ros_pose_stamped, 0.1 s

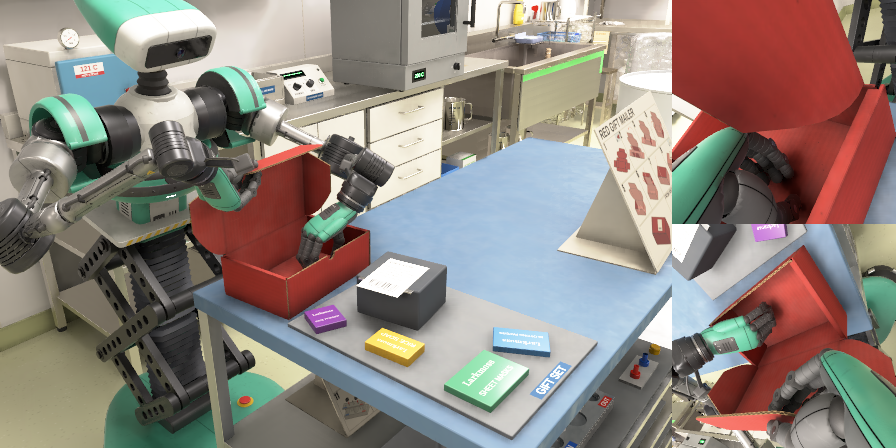R 467 -65 1086, -35 94 2, -4 1 -100, 2, tips 15 31 124, 23 46 122, 5 50 125, -12 53 121, -25 54 109. L 498 65 866, 0 0 -100, 46 89 0, 19, tips 16 -32 123, 21 -63 124, 4 -67 124, -13 -70 121, -27 -72 109. Base. Camera 1279 -708 1424, -64 66 -39, 73 68 -3
right_pose: {position: {x: 0.4668, y: -0.0649, z: 1.0856}, orientation: {x: -0.689, y: -0.113, z: 0.140, w: 0.702}}
right_gripper: {position: 0.0020}
right_thumb: {thumb_x: 0.0150, thumb_y: 0.0311, thumb_z: 0.1243}
right_index: {index_x: 0.0227, index_y: 0.0463, index_z: 0.1223}
right_middle: {middle_x: 0.0055, middle_y: 0.0499, middle_z: 0.1246}
right_ring: {ring_x: -0.0125, ring_y: 0.0533, ring_z: 0.1211}
right_little: {little_x: -0.0249, little_y: 0.0544, little_z: 0.1091}
left_pose: {position: {x: 0.4980, y: 0.0653, z: 0.8662}, orientation: {x: 0.236, y: 0.972, z: -0.001, w: 0.000}}
left_gripper: {position: 0.0186}
left_thumb: {thumb_x: 0.0158, thumb_y: -0.0317, thumb_z: 0.1228}
left_index: {index_x: 0.0211, index_y: -0.0635, index_z: 0.1240}
left_middle: {middle_x: 0.0044, middle_y: -0.0671, middle_z: 0.1243}
left_ring: {ring_x: -0.0126, ring_y: -0.0704, ring_z: 0.1214}
left_little: {little_x: -0.0273, little_y: -0.0718, little_z: 0.1092}
base: {forward: 0.0000, left: 0.0000, turn_left: 0.000}

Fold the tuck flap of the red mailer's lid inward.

right_pose: {position: {x: 0.4665, y: -0.0790, z: 1.1015}, orientation: {x: -0.685, y: -0.236, z: 0.043, w: 0.688}}
right_gripper: {position: 0.0064}
right_thumb: {thumb_x: 0.0161, thumb_y: 0.0287, thumb_z: 0.1233}
right_index: {index_x: 0.0247, index_y: 0.0524, index_z: 0.1227}
right_middle: {middle_x: 0.0055, middle_y: 0.0560, middle_z: 0.1246}
right_ring: {ring_x: -0.0125, ring_y: 0.0589, ring_z: 0.1212}
right_little: {little_x: -0.0259, little_y: 0.0599, little_z: 0.1091}
left_pose: {position: {x: 0.4984, y: 0.0662, z: 0.8546}, orientation: {x: 0.236, y: 0.972, z: -0.001, w: -0.003}}
left_gripper: {position: 0.0280}
left_thumb: {thumb_x: 0.0148, thumb_y: -0.0261, thumb_z: 0.1238}
left_index: {index_x: 0.0212, index_y: -0.0688, index_z: 0.1256}
left_middle: {middle_x: 0.0044, middle_y: -0.0688, middle_z: 0.1250}
left_ring: {ring_x: -0.0121, ring_y: -0.0696, ring_z: 0.1217}
left_little: {little_x: -0.0274, little_y: -0.0723, little_z: 0.1092}
